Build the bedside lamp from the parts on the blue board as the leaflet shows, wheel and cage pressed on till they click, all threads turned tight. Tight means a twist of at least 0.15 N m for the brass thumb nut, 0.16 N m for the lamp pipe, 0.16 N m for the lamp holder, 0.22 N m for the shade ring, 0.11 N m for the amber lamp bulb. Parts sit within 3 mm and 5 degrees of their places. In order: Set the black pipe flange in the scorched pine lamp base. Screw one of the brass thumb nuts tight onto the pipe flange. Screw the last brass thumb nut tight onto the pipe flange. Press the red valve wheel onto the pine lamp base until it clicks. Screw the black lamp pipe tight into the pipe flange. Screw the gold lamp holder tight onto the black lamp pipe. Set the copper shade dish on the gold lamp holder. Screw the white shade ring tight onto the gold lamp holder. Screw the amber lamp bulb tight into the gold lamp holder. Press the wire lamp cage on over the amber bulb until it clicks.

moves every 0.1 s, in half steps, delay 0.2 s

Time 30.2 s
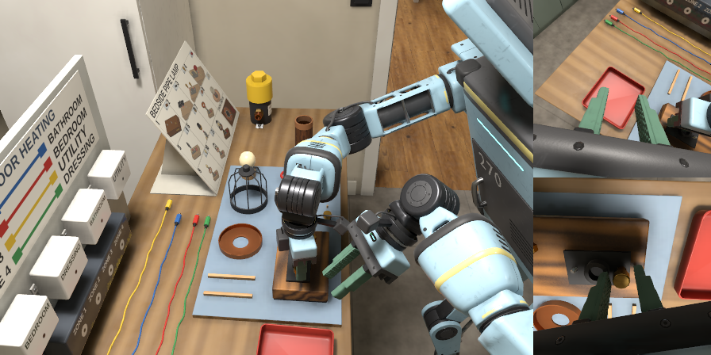C540 R511715426500600500536500407031e541671495 L522676384431571482474499596035e587649323

R502498499500390500500
R500498500500390500500e493480504
R500500500500388500500
R500500500500388500500
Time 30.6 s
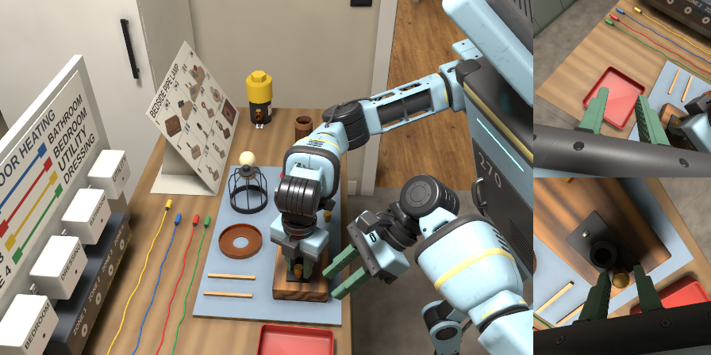C540 R511715426500600500594500465031e540668496 L522676384431571482474499596035e587649323

R500500500500388500500
R498500501500388500500
R500500500500390500500
R500500500500390500500e497484503
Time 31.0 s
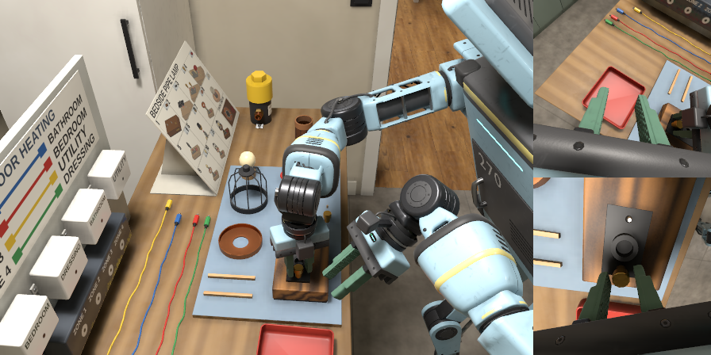C540 R511715426500600500588500548031e539666497 L522676384431571482474499596035e587649323

R500500500500388500500
R500500500500388500500
R499500498500390500500
R499498498500390500500
